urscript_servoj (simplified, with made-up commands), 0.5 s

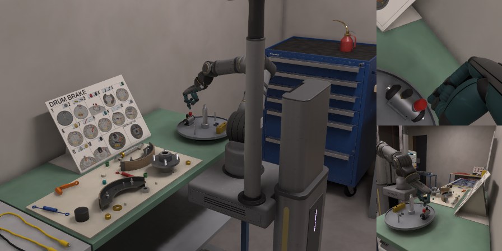R joints 86 51 65 86 -30 39 -28, 498 -294 968, 0 0 -100, 100 6 0, 0, tips 18 37 68, 14 40 105, 5 36 63. Torso joints 547. Base. Camera -649 1283 1689, 55 -74 -38, -81 -58 -3
servoj([1.5020, 0.8947, 1.1425, 1.5048, -0.5293, 0.6845, -0.4960])
rq_move(255)
set_thumb([0.018, 0.037, 0.068])
set_index([0.014, 0.040, 0.105])
set_middle([0.005, 0.036, 0.063])
set_torso([0.547])
set_base([0.000, 0.000, 0.0000])

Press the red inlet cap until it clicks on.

servoj([1.4960, 0.9129, 1.1221, 1.5179, -0.5401, 0.6537, -0.4995])
set_index([0.015, 0.040, 0.105])
set_middle([0.005, 0.036, 0.064])
